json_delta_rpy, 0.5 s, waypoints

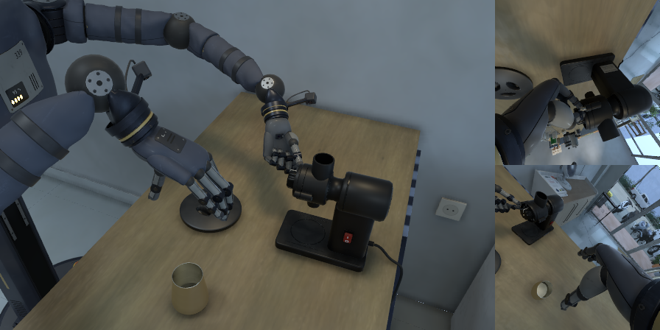R 569 -252 287, 0 0 -100, 100 0 0, 96, tips 15 -12 123, 21 106 124, 4 106 125, -13 107 122, -28 104 102. L 733 14 166, 40 -91 7, 2 8 100, 0, tips 15 -36 124, 16 -55 126, 6 -44 66, -10 -40 58, -21 -40 53. Base. Camera 730 -697 717, -12 78 -61, 99 17 1

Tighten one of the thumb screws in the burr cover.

{"right": {"position": {"x": -0.7, "y": -0.3, "z": 0.2}}, "left": {"position": {"x": -0.3, "y": -1.5, "z": 2.0}, "rotation": {"roll": 13.3, "pitch": -2.7, "yaw": -0.4}, "thumb": {"thumb_x": 5.1, "thumb_y": -33.4, "thumb_z": -16.4}, "index": {"index_x": 7.3, "index_y": 34.4, "index_z": -21.0}, "middle": {"middle_x": 0.0, "middle_y": -1.1, "middle_z": -3.6}, "ring": {"ring_x": -1.0, "ring_y": -1.3, "ring_z": -1.9}, "little": {"little_x": 0.1, "little_y": -0.9, "little_z": -1.4}}}
